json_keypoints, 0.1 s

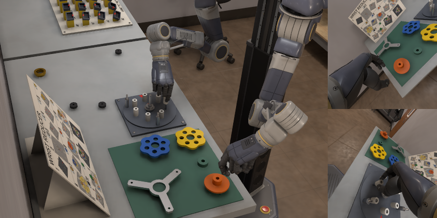R 325 -105 71, 1 0 -100, 50 87 0, 5, tips 15 32 124, 16 59 125, 7 45 63, -10 42 56, -22 41 51. L 441 348 133, 0 0 -100, -82 57 0, 41, tips 15 -19 124, 23 -75 125, 7 -75 126, -10 -40 66, -22 -39 60. Base. Camera 1252 922 1125, -52 -58 -63, -76 64 4
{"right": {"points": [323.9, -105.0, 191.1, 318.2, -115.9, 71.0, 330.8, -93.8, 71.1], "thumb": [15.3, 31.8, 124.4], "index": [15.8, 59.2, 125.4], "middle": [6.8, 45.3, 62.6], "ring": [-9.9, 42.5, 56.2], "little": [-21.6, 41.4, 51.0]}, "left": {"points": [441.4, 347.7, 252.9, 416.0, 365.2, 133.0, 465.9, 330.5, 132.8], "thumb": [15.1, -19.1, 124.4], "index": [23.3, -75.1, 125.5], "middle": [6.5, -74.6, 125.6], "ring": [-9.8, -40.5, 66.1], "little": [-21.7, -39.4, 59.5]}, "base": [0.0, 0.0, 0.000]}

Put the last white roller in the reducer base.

{"right": {"points": [323.4, -104.3, 185.7, 319.2, -112.8, 65.7, 329.1, -95.4, 65.8], "thumb": [15.9, 43.5, 120.9], "index": [17.5, 47.4, 122.0], "middle": [6.7, 45.2, 62.4], "ring": [-10.0, 42.7, 55.9], "little": [-20.9, 40.5, 51.7]}, "left": {"points": [441.5, 347.7, 252.8, 416.2, 365.2, 132.9, 465.8, 330.7, 132.6], "thumb": [15.2, -19.1, 123.9], "index": [23.3, -75.2, 125.4], "middle": [6.5, -74.2, 125.6], "ring": [-9.8, -40.4, 65.4], "little": [-21.3, -39.4, 58.9]}, "base": [0.1, -0.1, 0.000]}
